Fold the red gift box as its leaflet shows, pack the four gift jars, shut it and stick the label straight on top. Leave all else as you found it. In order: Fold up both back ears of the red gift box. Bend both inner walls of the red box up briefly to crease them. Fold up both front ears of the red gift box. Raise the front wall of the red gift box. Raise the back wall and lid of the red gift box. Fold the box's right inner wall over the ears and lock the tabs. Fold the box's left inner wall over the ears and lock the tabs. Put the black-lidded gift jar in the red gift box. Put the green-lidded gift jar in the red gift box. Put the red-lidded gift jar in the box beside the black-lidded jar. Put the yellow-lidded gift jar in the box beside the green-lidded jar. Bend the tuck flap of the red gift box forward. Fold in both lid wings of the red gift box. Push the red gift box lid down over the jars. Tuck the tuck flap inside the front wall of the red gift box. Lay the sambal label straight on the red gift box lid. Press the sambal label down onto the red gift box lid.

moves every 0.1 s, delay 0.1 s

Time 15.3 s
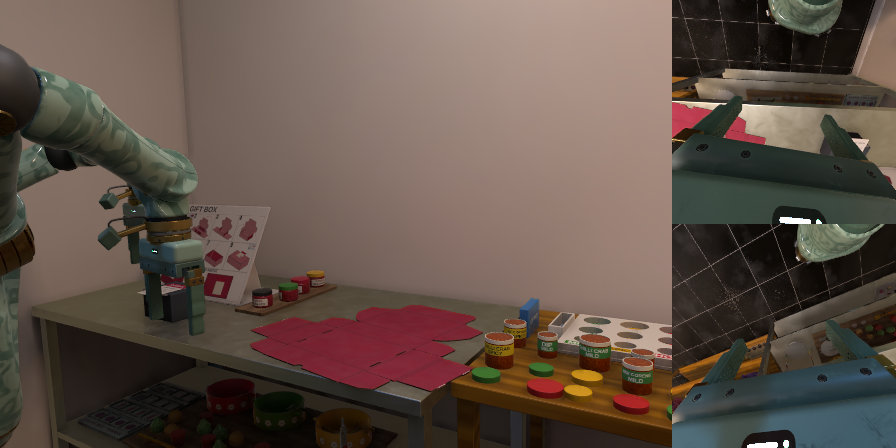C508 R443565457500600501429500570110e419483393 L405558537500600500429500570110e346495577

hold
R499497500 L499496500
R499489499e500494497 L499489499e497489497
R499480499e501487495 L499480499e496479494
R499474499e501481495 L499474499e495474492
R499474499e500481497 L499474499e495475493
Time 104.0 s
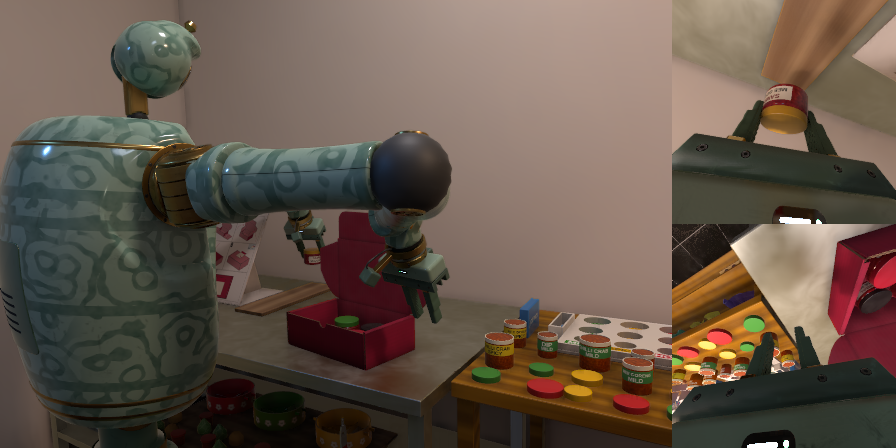C508 R544578496529591531430498571030e525509409 L483579667521586546409500541054e404521617

L485497434499513501500
L485500433499513500500
L485500431500513500500
L485500432500513501500e486497502
L485501432499513501500e492497501
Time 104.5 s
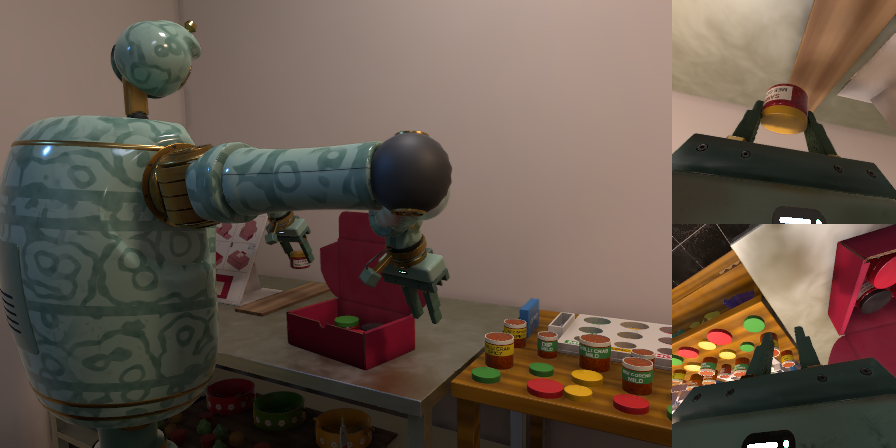C508 R544578496529591530430498571030e525509409 L476577634531586541420500560054e388519620

L485500432499513501500e495499501
L485500432500513500500e504501499
L491501431500514500500
L500501431499514501500
L513501434499513501500
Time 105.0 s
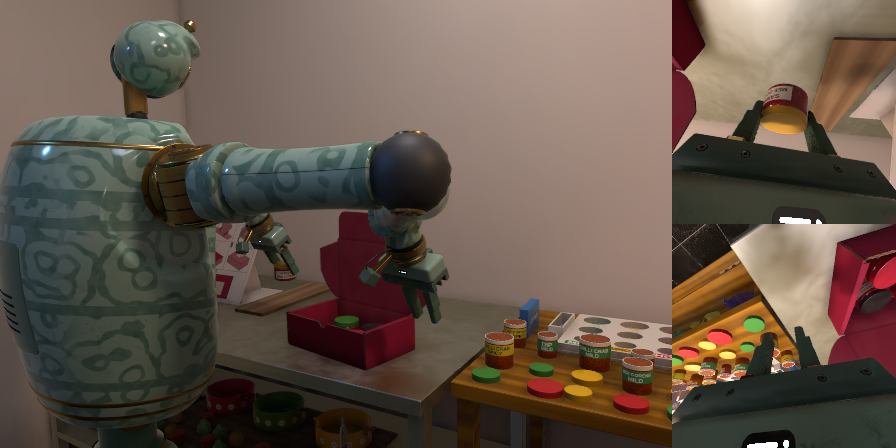C508 R544578496529591530430498571030e525509409 L470577599539586533436500577054e388519620

L525502437500513500500
L532503439500513500500
L535502440500513500500
L535501441499511500500
L534501444499508500500
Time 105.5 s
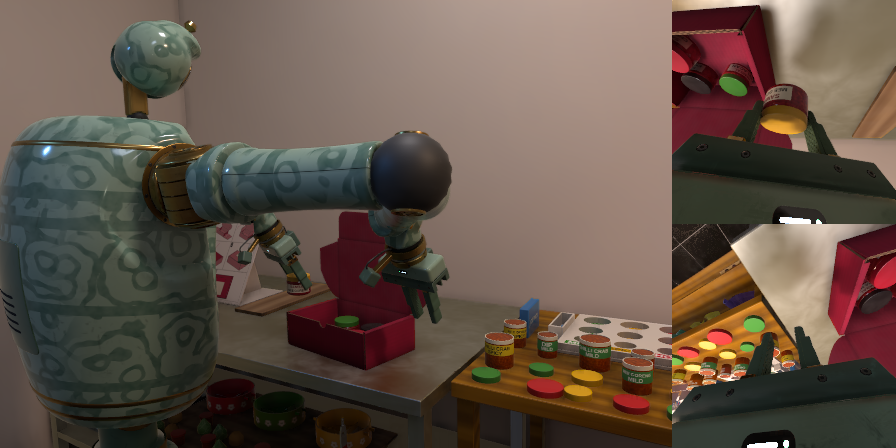C508 R544578496529591530430498571030e525509409 L483578567544587523455499589054e416522612

L530501451
L523501462500502499500
L513500479
L504499493
hold
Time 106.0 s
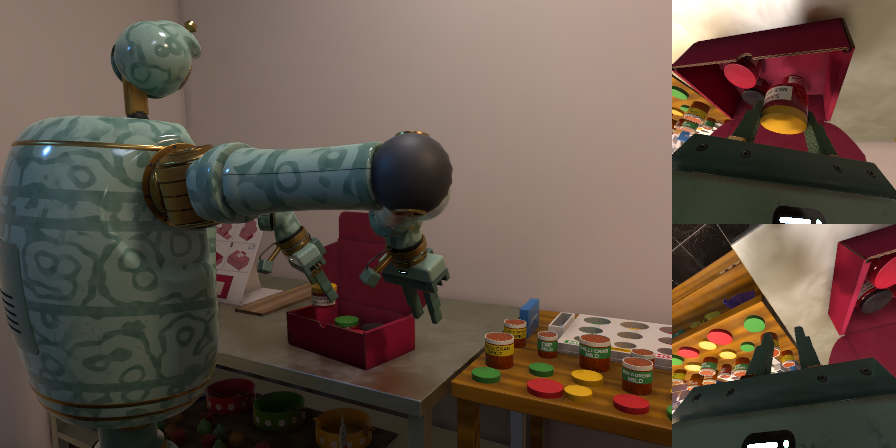C508 R544578496529591530430498571030e525509409 L497579546546587519462499593054e436524598

hold
L500518500
L500537500
L499546500
L499542500e496525495
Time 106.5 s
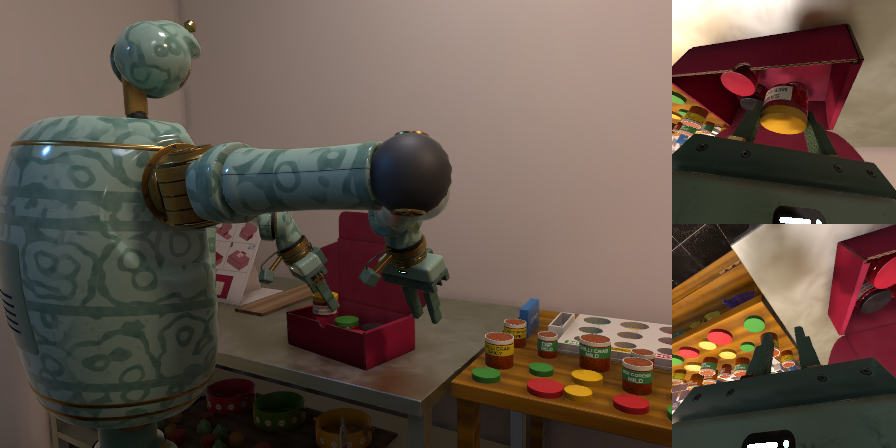C508 R544578496529591530430498571030e525509409 L498586546546586519462500593054e435529597

L499532499e497518495
L499521500500500500513e498511497
L499510500
hold
hold
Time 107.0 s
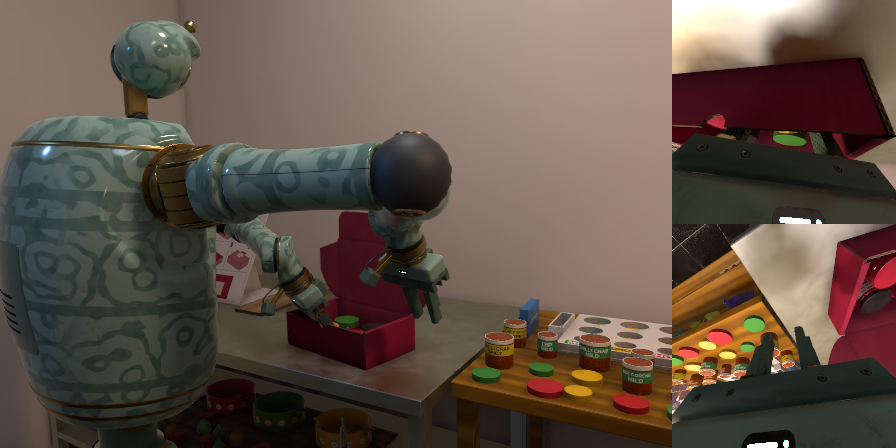C508 R544578496529591530430498571030e525509409 L497601546546586519462500593067e434538595

hold
hold
L498487499
L497473497
L496459496
L495453496
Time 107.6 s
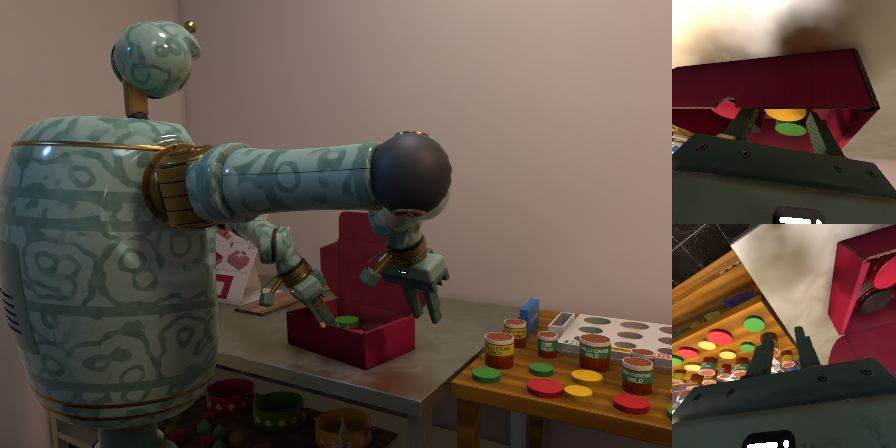C508 R544578496529591530430498571030e525509409 L497594545546586519462500593067e435535596

L495457496
L496467497
L498482498
hold
hold
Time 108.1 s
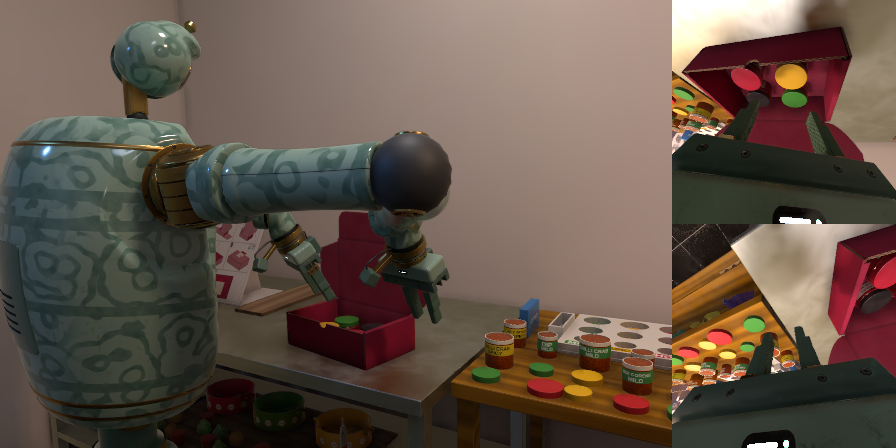C508 R544578496529591530430498571030e525509409 L495578544546586519462500593067e437523597

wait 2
L500499500
R500496500e500497500 L500496500e500493500
R500490500e498495499 L500490500e499486499
R500483499e497492498 L499484499e497480498
R499479499e496489497 L499479499e496476497
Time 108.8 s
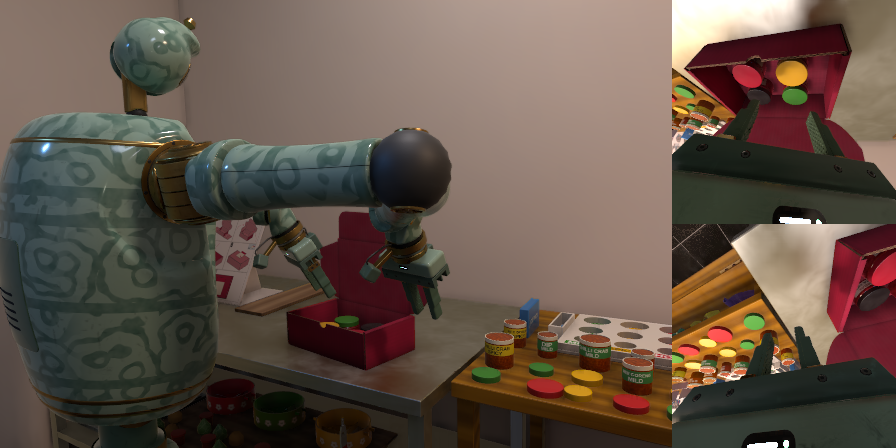C508 R544575496529591531430498571030e525508409 L495575544546586519462500593067e437520597

R499474499e496485498 L499474499e496472498
R499473500e497484498 L499473500e496472498
R500475500e497484498 L500474501e496474498
R500477500e497483499 L500477500e496476498
R500478500e498482500 L499478500e496477498
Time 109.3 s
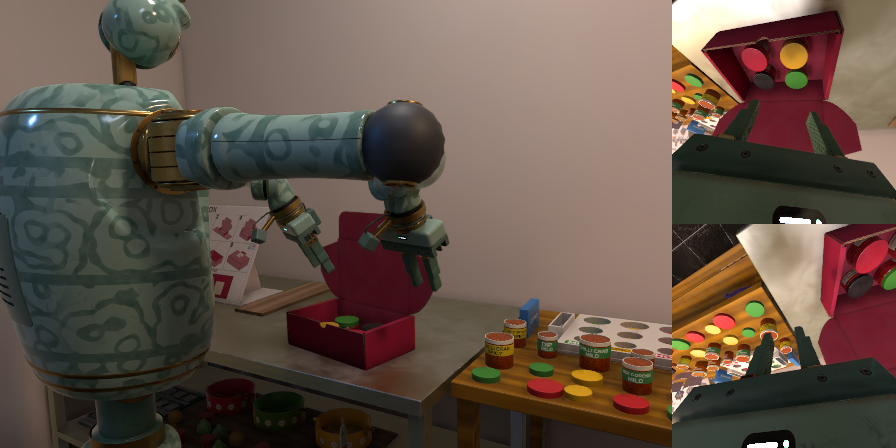C508 R544562496528591531430498571030e523500407 L495562544546586519462500593067e435506596

R500478500e498482500 L499478500e496477498
R499478500e498482499 L500478500e496477498
R499477500e498482499 L500478500e497477498
R500479500e498483499 L500479499e497479498
R500480499e498483500 L499480500e497479498
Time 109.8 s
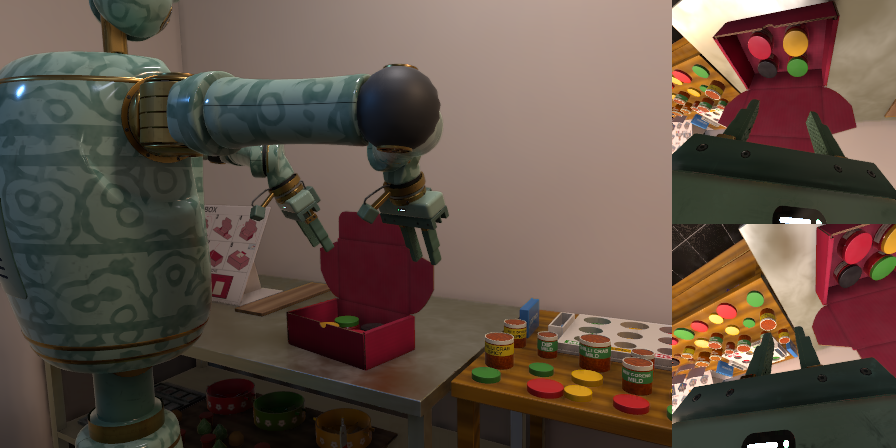C508 R544551496528591531430498571030e522491407 L495551544546586519462500593067e433494595

R500478500e498482500 L500478500e497477498
R500477500e498482500 L499477500e497477499
R500478500e498482500 L500478500e498478499
R500480500e498484500 L500480500e498480499
R500480500e498485500 L500479500e498479499
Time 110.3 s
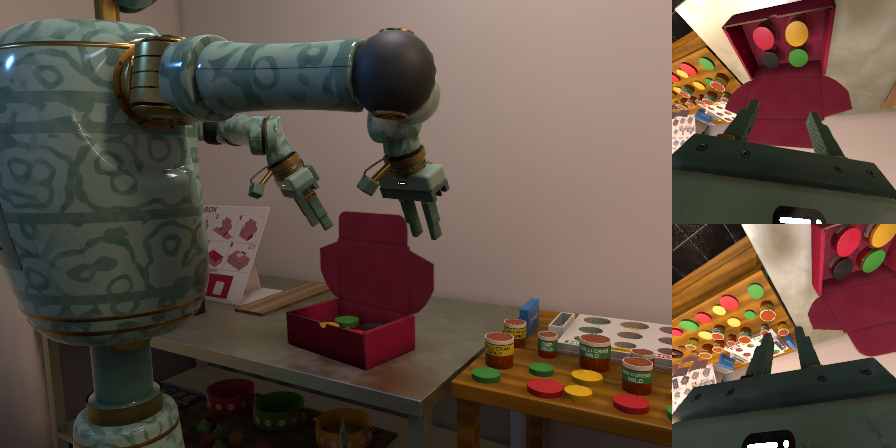C508 R544540496528591531430498571030e521482407 L495540544546587519462500593067e432483594

R500480500e498485500 L500480500e498480499
R499484500e498487500 L499485500e498483499
R499490500e498493500 L499491500e498490499
R500497500e499499500 Le499496500
L500500500
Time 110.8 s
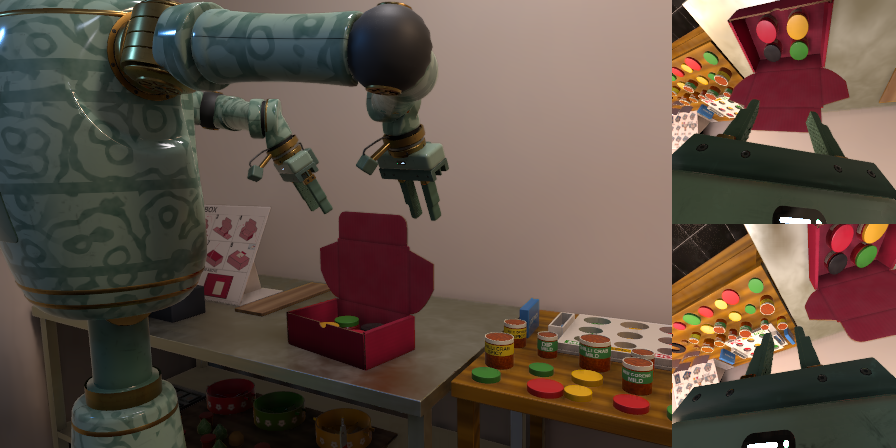C508 R544532496528591531430498571030e520475407 L495532544546587519462500593067e431474593

hold
hold
hold
R494502510496487499500 L492507512500510501500
R490506520492474499500 L486515524501521503500
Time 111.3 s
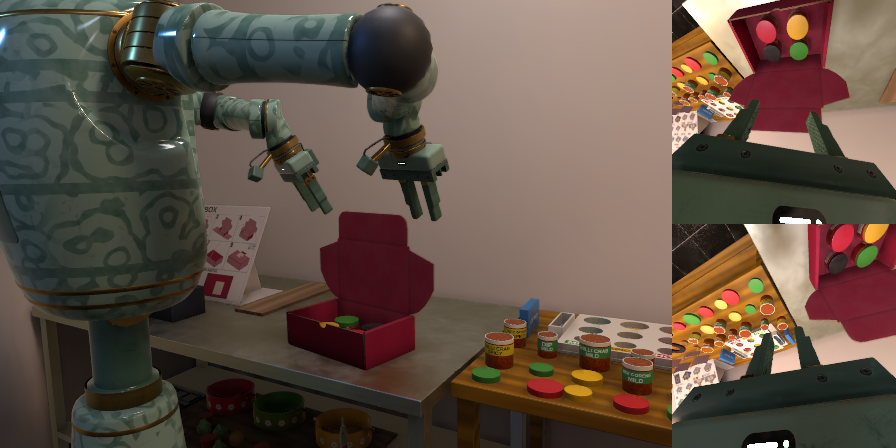C508 R544533496528591531429498570030e520476407 L495532544546587519463500593067e431474593

R488509527490468500500 L482519533501526504500
R488508527490468500500 L482519533501526504500
R489508524490468499500 L482519531501526503500
R490508523491468499500 L482519530501526503500
R492508525491468500500 L482519531501526504500
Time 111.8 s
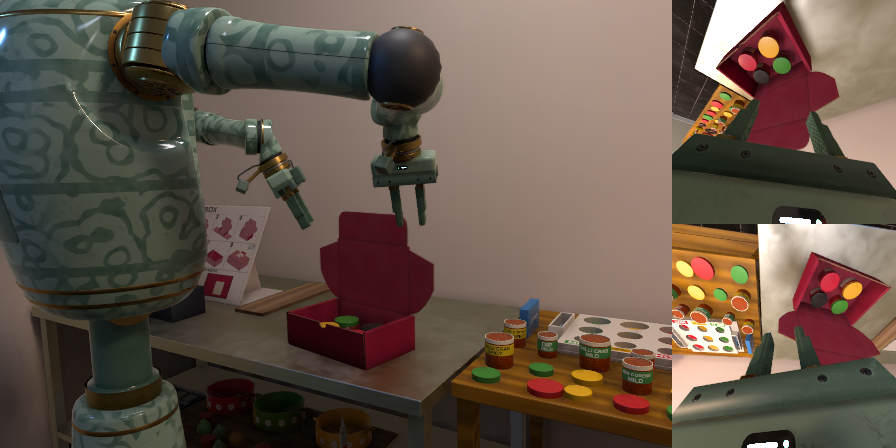C508 R538537509512596525402507520030e525479421 L486543559544590499508497600067e410480606

R496508526490468500510 L483519532501527504473
R501507525490468499500 L490519533502527504500
R505506524490468499500 L498518534502526504500
R509505522491468499500 L512514530502526504500
R513505521491468499500 L523509526501525503500
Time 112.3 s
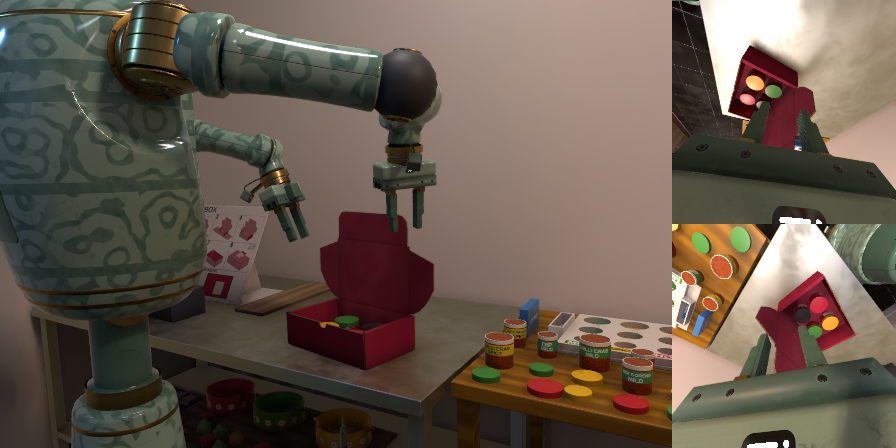C508 R538541522502599511408506462040e527481441 L480553576532593482552499585040e397482611

R515504521492472499500 L526506519501520502500
R515504519494479500500 L521504513501512502500
R509502512497488500500 L512501507501505501500
hold
L500499500501500499500
